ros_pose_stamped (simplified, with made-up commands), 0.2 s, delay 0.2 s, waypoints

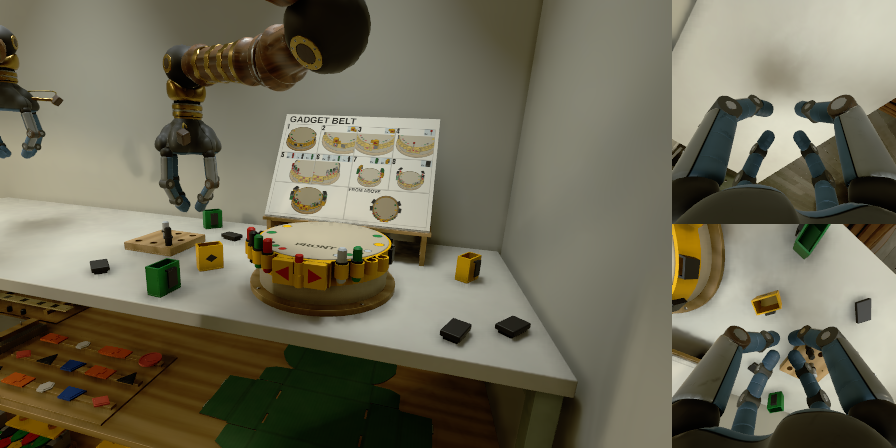R 550 -94 140, -1 -1 -100, 26 97 -1, 24, tips 0 -22 179, 22 0 179, 0 22 179, -22 -1 179. L 640 519 216, 0 0 -100, 0 -100 0, 50, tips 0 35 179, 34 0 178, 0 -35 179, -35 0 179. Base. Camera -138 -578 303, 95 21 -25, 23 -97 4
right_pose: {position: {x: 0.5498, y: -0.0938, z: 0.1396}, orientation: {x: -0.130, y: -0.992, z: 0.004, w: 0.007}}
right_gripper: {position: 0.0244}
right_thumb: {thumb_x: 0.0000, thumb_y: -0.0221, thumb_z: 0.1787}
right_index: {index_x: 0.0221, index_y: -0.0004, index_z: 0.1787}
right_middle: {middle_x: 0.0003, middle_y: 0.0219, middle_z: 0.1788}
right_ring: {ring_x: -0.0223, ring_y: -0.0005, ring_z: 0.1787}
left_pose: {position: {x: 0.6405, y: 0.5188, z: 0.2157}, orientation: {x: 1.000, y: 0.000, z: -0.001, w: 0.000}}
left_gripper: {position: 0.0496}
left_thumb: {thumb_x: 0.0000, thumb_y: 0.0346, thumb_z: 0.1789}
left_index: {index_x: 0.0344, index_y: 0.0000, index_z: 0.1783}
left_middle: {middle_x: 0.0000, middle_y: -0.0346, middle_z: 0.1787}
left_ring: {ring_x: -0.0348, ring_y: 0.0000, ring_z: 0.1787}
base: {forward: 0.0000, left: 0.0000, turn_left: 0.000}

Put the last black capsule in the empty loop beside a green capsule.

right_pose: {position: {x: 0.5727, y: -0.0165, z: 0.1296}, orientation: {x: -0.119, y: -0.993, z: 0.002, w: 0.000}}
right_gripper: {position: 0.0245}
right_thumb: {thumb_x: 0.0000, thumb_y: -0.0224, thumb_z: 0.1788}
right_index: {index_x: 0.0225, index_y: -0.0004, index_z: 0.1792}
right_middle: {middle_x: 0.0003, middle_y: 0.0223, middle_z: 0.1794}
right_ring: {ring_x: -0.0227, ring_y: -0.0005, ring_z: 0.1790}
left_pose: {position: {x: 0.6405, y: 0.5188, z: 0.2157}, orientation: {x: 1.000, y: 0.000, z: -0.001, w: 0.001}}
left_gripper: {position: 0.0499}
left_index: {index_x: 0.0347, index_y: 0.0000, index_z: 0.1785}
left_middle: {middle_x: 0.0000, middle_y: -0.0349, middle_z: 0.1784}
left_ring: {ring_x: -0.0351, ring_y: 0.0000, ring_z: 0.1785}
base: {forward: 0.0002, left: 0.0008, turn_left: 0.000}
